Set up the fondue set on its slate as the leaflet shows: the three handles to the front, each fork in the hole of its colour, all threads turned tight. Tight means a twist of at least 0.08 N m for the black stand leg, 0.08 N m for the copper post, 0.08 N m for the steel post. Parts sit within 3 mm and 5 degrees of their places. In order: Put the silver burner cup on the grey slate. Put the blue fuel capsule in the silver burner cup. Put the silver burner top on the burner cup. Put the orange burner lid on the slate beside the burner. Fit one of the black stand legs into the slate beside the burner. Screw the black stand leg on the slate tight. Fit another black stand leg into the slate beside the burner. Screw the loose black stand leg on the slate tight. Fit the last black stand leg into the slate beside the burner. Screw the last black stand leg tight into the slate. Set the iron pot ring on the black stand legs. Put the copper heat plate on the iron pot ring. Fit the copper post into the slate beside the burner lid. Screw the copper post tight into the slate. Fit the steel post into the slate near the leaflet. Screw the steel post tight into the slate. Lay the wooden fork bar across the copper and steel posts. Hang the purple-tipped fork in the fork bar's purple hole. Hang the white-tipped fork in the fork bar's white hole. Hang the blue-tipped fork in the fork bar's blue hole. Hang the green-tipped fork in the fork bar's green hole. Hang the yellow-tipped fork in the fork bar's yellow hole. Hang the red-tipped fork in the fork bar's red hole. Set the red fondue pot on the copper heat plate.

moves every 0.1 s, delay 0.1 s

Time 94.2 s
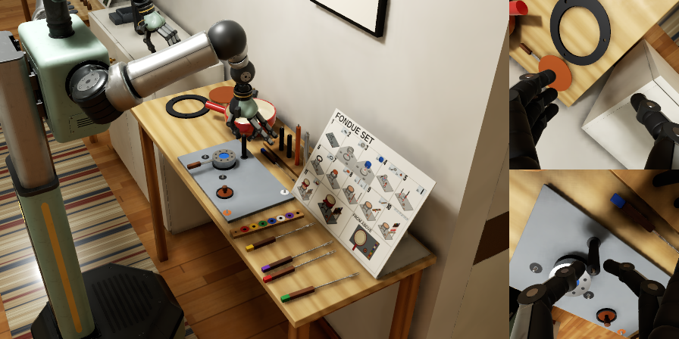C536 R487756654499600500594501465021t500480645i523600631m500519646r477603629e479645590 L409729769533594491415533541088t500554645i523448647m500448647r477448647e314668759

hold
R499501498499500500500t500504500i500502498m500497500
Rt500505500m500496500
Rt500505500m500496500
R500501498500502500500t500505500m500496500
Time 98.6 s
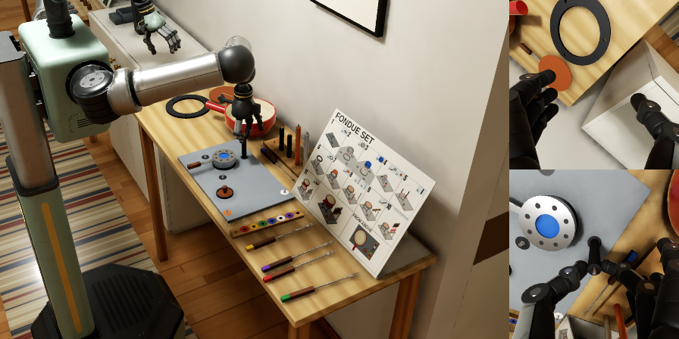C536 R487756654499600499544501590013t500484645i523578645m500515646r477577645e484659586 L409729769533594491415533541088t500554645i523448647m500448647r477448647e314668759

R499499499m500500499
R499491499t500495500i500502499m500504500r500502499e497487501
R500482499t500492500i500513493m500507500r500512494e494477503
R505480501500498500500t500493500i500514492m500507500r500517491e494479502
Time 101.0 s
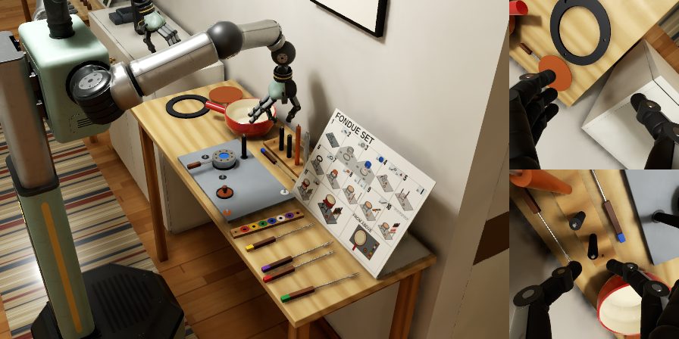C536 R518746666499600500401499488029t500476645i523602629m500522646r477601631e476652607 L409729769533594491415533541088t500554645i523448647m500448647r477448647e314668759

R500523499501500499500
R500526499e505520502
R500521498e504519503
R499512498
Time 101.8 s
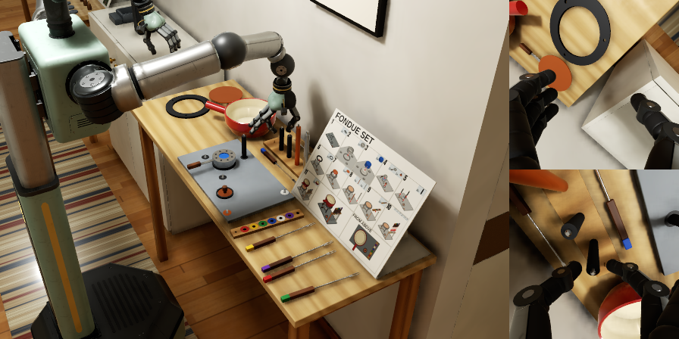C536 R518757667500600500401500488029t500476645i523602629m500522646r477601631e478660607 L409729769533594491415533541088t500554645i523448647m500448647r477448647e314668759

Rt500505500m500496500
hold
R499501498m500496500
Rt500505500m500496500
Rt500504500m500496500
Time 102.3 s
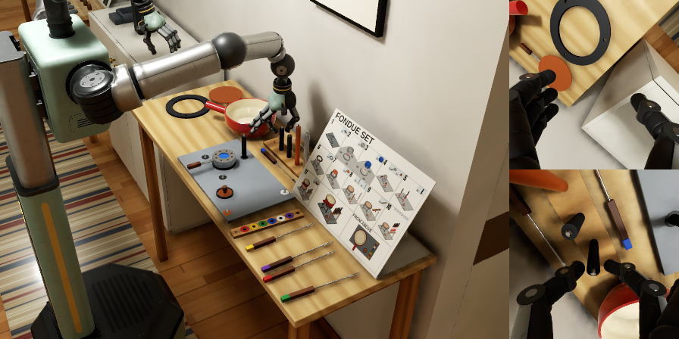C536 R518757667500600500401500488021t500480645i523602629m500519646r477600631e478660607 L409729769533594491415533541088t500554645i523448647m500448647r477448647e314668759

Rt500504500m500496500
Rt500505500m500496500
Rm500496500
Rt500502499m500497499r500502498
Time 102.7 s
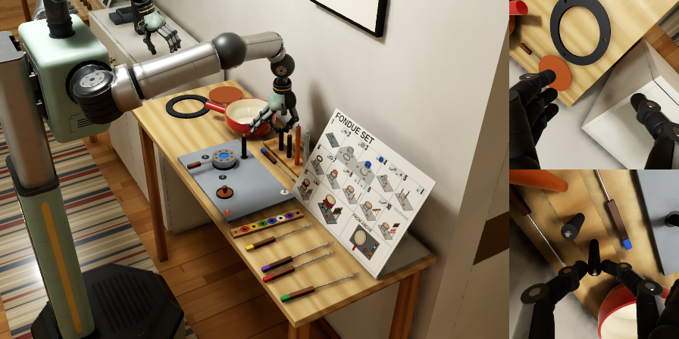C536 R518757667500600500401500488014t500484645i523602629m500515646r477600631e478660607 L409729769533594491415533541088t500554645i523448647m500448647r477448647e314668759

Rt500505497i500497503m500490496r500499500
Rt500510495i500495504m500483492r500497503
R499499499i500494505r500494504
R499492499t500511496i500494505m500484493r500494504
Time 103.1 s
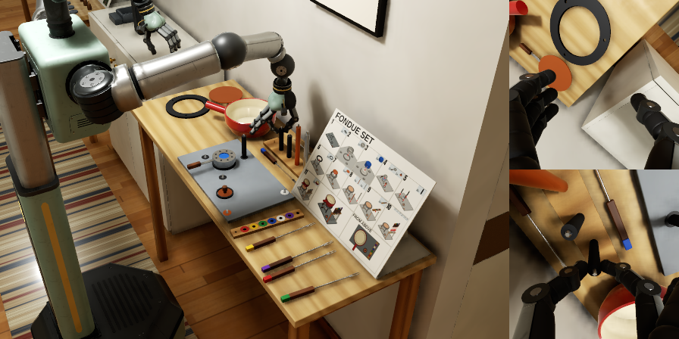C536 R518757667500600500401500488011t500485644i523600631m500514646r477597634e478660607 L409729769533594491415533541088t500554645i523448647m500448647r477448647e314668759

R499484498i500494505r500494504
R495479497500499500500i500493505r500493504
R488475496500494500500i500493504r500493504
R478470495500478500500i500493504r500493504
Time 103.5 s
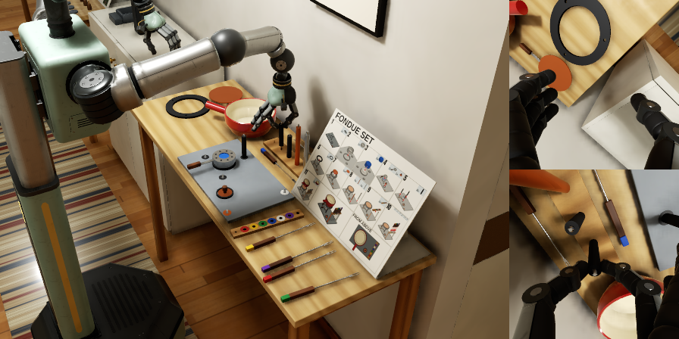C536 R517751667500600500401500487011t500486644i523593637m500514646r477590639e478656606 L409729769533594491415533541088t500554645i523448647m500448647r477448647e314668759

R470467494500461500500i500493504r500493504
R468470493499451500500i500493504r500493504
R468475493499446500500i500493504r500494503
R468480494500444500500i500493504
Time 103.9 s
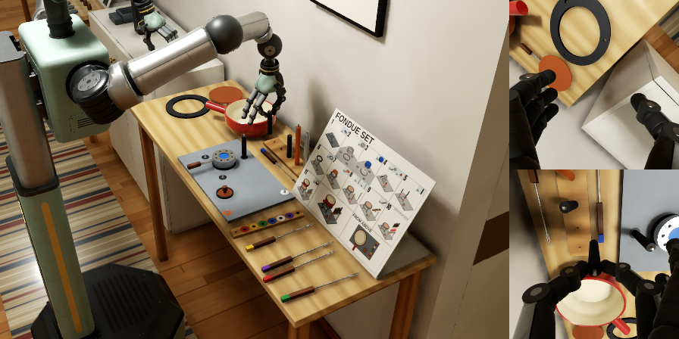C536 R508739665500600500414500449011t500486644i523586641m500514646r477583643e476643599 L409729769533594491415533541088t500554645i523448647m500448647r477448647e314668759

R468485493500445500500
R466489492499444500500e492482491
R464493492499443500500e492484492
R463498493500445500500e491484494
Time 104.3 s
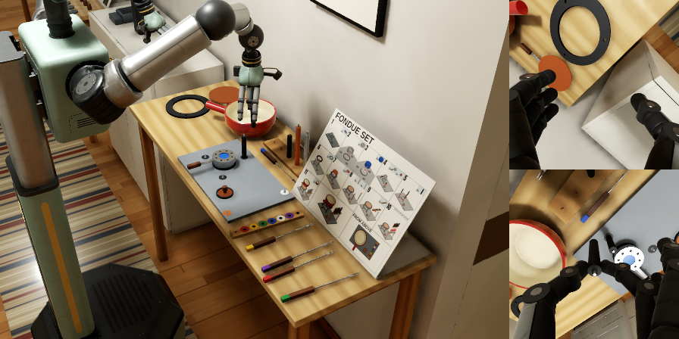C536 R492731662501600500491500400011t500486644i523578645m500514646r477578645e472632593 L409729769533594491415533541088t500554645i523448647m500448647r477448647e314668759

R463503493500444500500e490483497
R464507493499445500500
R465511493499444500500
R467516493500444501500
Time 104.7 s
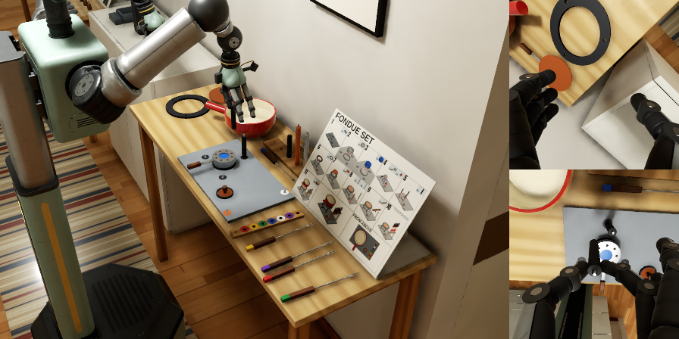C536 R476731659501600500569499427010t500486644i523578646m500514646r477578645e468626591 L409729769533594491415533541088t500554645i523448647m500448647r477448647e314667759

R469520493500445501500
R467525493500449500500
R466530493500454500500e495501518
R473530494500470500500
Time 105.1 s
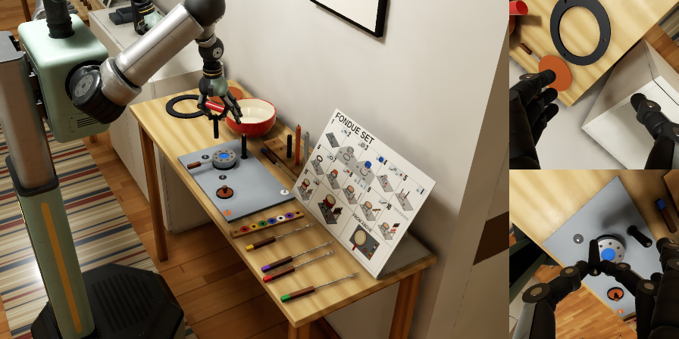C536 R464738657500600500600500492011t500486644i523578646m500514646r477578645e466624594 L409729769533594491415533541088t500554645i523448647m500448647r477448647e314667759

R482525496500487500500
R492515497
hold
R500501498501500500500
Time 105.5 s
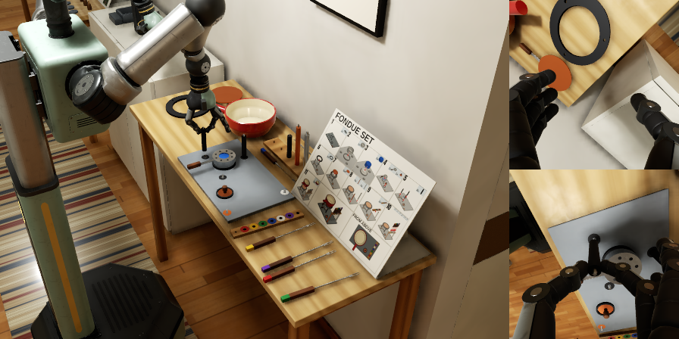C536 R454750655500600499596500529011t500486644i523578646m500514646r477578645e466627600 L409729769533594491415533541088t500554645i523448647m500448647r477448647e314668759

hold
R499500499500500500500
hold
R500502499
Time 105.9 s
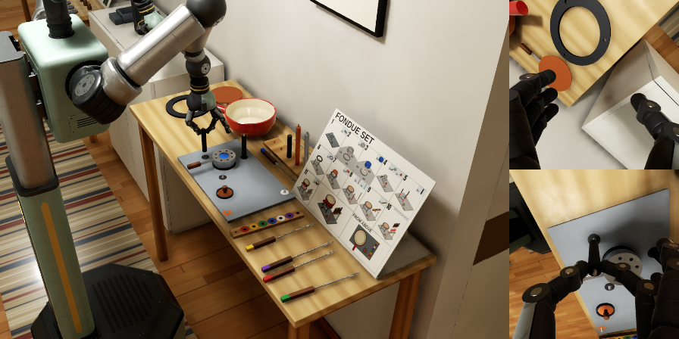C536 R454750655500600500596500529011t500486644i523578646m500514646r477578645e467627600 L409729769533594491415533541088t500554645i523448647m500448647r477448647e314668759

R500505498
R499506498499500499500
R499506498
R500506499
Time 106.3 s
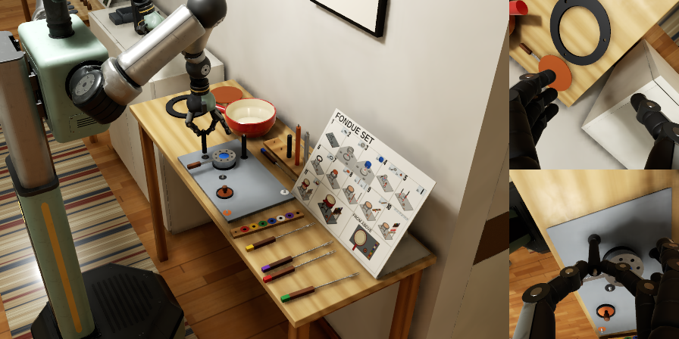C536 R454752655501600499596500529011t500486644i523578646m500514646r477578645e467628601 L409729769533594491415533541088t500554645i523448647m500448647r477448647e314668759

R500506499
R499506498
R499506498
R499506499
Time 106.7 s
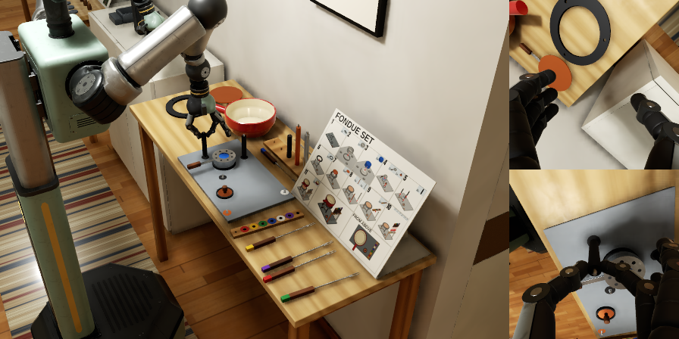C536 R454754655501600499596499529011t500486644i523578646m500514646r477578645e467630603 L409729769533594491415533541088t500554645i523448647m500448647r477448647e314668759

R500505499
R499500499
hold
hold
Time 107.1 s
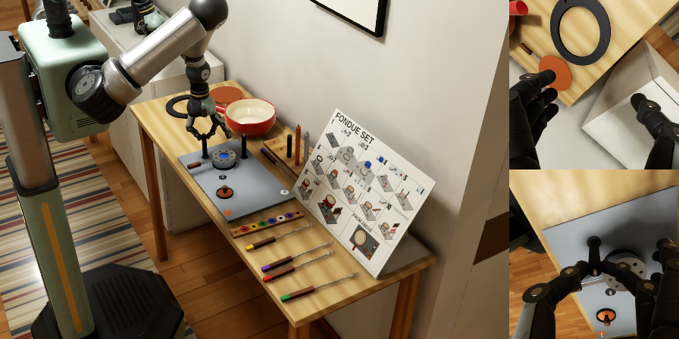C536 R454755654501600499596499529010t500486644i523578646m500514646r477578645e468631603 L409729769533594491415533541088t500554645i523448647m500448647r477448647e314668759

hold
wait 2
R499501499500502500500
R499501499500511500500t500512495m500481492
R499501499501523499500m500480491r500499500
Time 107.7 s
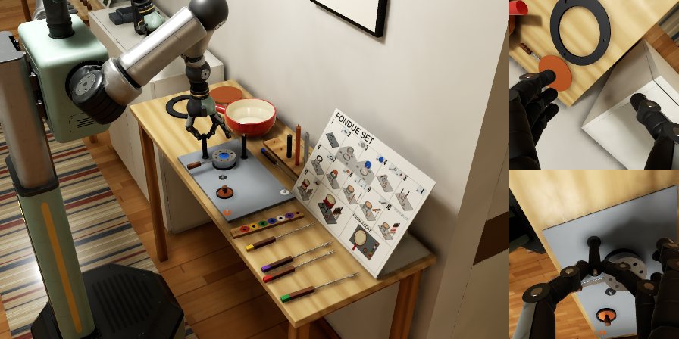C536 R454755655501600499596499528010t500486644i523578646m500514646r477578645e468631603 L409729769533594491415533541088t500554645i523448647m500448647r477448647e314668759

R499501498501538499500
R499501498501550500500
R499501498501556500500e507509495
R499501498501557500500
